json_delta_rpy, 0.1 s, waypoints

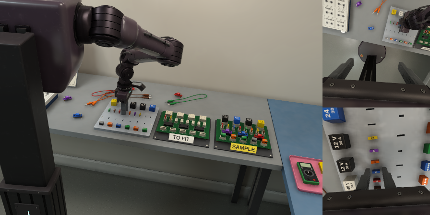R 440 -223 18, 0 0 -100, -99 12 0, 29. L 304 -53 415, 0 0 -100, 0 -100 0, 110. Base. Camera -820 -421 824, 85 1 -52, 5 -100 6

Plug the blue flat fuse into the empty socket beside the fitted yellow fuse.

{"right": {"position": {"x": -0.4, "y": -0.4, "z": -3.6}, "rotation": {"roll": 0.1, "pitch": 0.2, "yaw": -0.4}}, "left": {"position": {"x": -0.5, "y": 0.1, "z": 0.1}, "rotation": {"roll": 0.0, "pitch": -0.1, "yaw": 0.0}}, "base": {"forward": -0.2, "left": 0.6, "turn_left": 0.0}}
